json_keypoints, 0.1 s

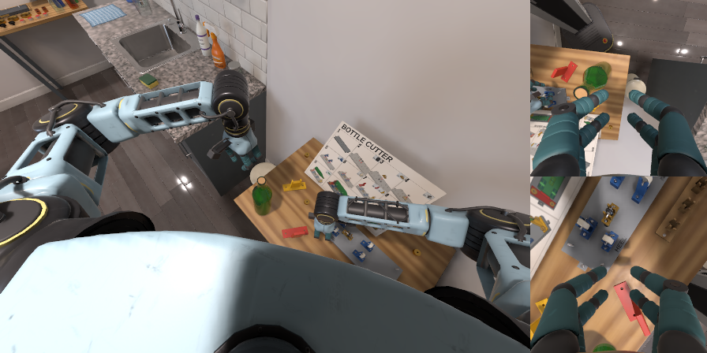R 288 -174 116, -2 -23 -97, -100 5 1, 30, tips 19 -23 131, 19 23 131, -19 23 131, -19 -23 131. L 377 138 354, 1 0 -100, 51 86 1, 26, tips 18 21 131, 19 -21 131, -19 -21 131, -19 20 131. Base. Camera 115 14 803, 44 10 -89, 22 -98 0
{"right": {"points": [290.4, -145.9, 232.2, 313.3, -175.1, 115.4, 263.2, -172.7, 115.7], "thumb": [18.6, -23.1, 131.5], "index": [18.6, 23.3, 131.3], "middle": [-18.6, 23.4, 130.9], "ring": [-18.6, -23.2, 130.6]}, "left": {"points": [376.2, 137.8, 473.6, 388.5, 158.0, 353.8, 365.5, 118.7, 353.5], "thumb": [18.3, 20.8, 131.4], "index": [18.6, -21.0, 131.3], "middle": [-18.6, -20.7, 131.0], "ring": [-18.6, 20.4, 131.0]}, "base": [0.0, 0.0, 0.000]}

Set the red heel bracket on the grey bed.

{"right": {"points": [257.7, -105.3, 240.6, 283.4, -105.5, 120.7, 234.9, -118.6, 120.8], "index": [18.6, 22.6, 131.2], "middle": [-18.6, 23.5, 130.9], "ring": [-18.6, -22.5, 130.7]}, "left": {"points": [376.4, 137.5, 473.6, 388.8, 157.8, 353.7, 365.8, 118.5, 353.4], "thumb": [18.4, 20.7, 131.6], "index": [18.6, -21.3, 131.3], "middle": [-18.6, -21.6, 131.3], "ring": [-18.6, 20.8, 131.1]}, "base": [-0.1, 0.1, 0.000]}
